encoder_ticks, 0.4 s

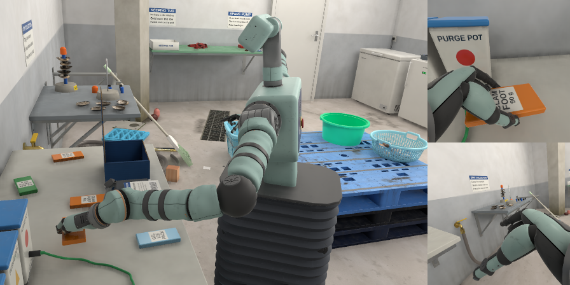R joints -39 115 -40 137 73 100 6, 266 -406 103, 73 52 -45, 66 -70 26, 61, tips 13 -11 103, 13 89 104, 5 37 63. L joints -7 78 -1 98 66 -25 85, 488 509 65, 48 -50 -72, -71 -70 0, 38, tips 13 -3 105, 12 -70 105, 5 -38 53. Torso joints 232. Base. Camera -61 1278 668, 21 -91 -36, -97 -25 6
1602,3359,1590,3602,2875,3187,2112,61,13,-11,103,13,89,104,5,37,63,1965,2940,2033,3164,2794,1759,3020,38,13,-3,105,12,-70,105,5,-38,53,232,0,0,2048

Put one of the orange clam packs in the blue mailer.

1602,3359,1590,3602,2875,3187,2113,61,13,-10,103,14,89,104,5,37,63,1941,2949,2081,3221,2764,1689,3093,23,14,-18,105,13,-56,104,5,-38,52,232,0,0,2048
